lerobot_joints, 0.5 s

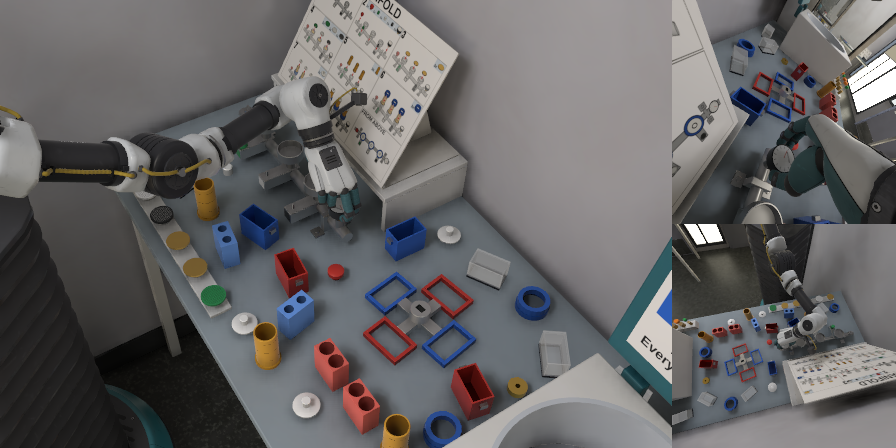R joints 44 22 38 -18 -99 114, 461 -548 94, 1 -1 -100, -68 -74 0, 37, tips 16 21 124, 25 71 125, 7 73 125, -10 43 56, -22 42 51. Torso joints 424. Base. Camera -514 -887 1186, 63 23 -74, 34 -94 0
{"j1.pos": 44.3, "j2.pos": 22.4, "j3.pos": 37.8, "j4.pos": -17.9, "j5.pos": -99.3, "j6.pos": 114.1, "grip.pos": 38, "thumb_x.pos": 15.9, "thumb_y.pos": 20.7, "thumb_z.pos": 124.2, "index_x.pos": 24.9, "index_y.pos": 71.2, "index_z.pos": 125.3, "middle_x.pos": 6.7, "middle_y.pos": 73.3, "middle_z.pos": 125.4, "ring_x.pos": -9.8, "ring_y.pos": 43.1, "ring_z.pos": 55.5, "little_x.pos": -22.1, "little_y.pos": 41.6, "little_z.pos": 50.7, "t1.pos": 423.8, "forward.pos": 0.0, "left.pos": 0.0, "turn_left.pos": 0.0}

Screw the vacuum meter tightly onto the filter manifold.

{"j1.pos": 46.1, "j2.pos": 22.4, "j3.pos": 34.8, "j4.pos": -17.8, "j5.pos": -99.2, "j6.pos": 115.9, "grip.pos": 23, "thumb_x.pos": 14.7, "thumb_y.pos": 38.3, "thumb_z.pos": 120.2, "index_x.pos": 22.4, "index_y.pos": 62.4, "index_z.pos": 123.3, "middle_x.pos": 6.0, "middle_y.pos": 63.1, "middle_z.pos": 122.3, "ring_x.pos": -9.9, "ring_y.pos": 43.5, "ring_z.pos": 55.3, "little_x.pos": -21.7, "little_y.pos": 41.6, "little_z.pos": 50.7, "t1.pos": 423.8, "forward.pos": 0.0, "left.pos": 0.1, "turn_left.pos": 0.0}
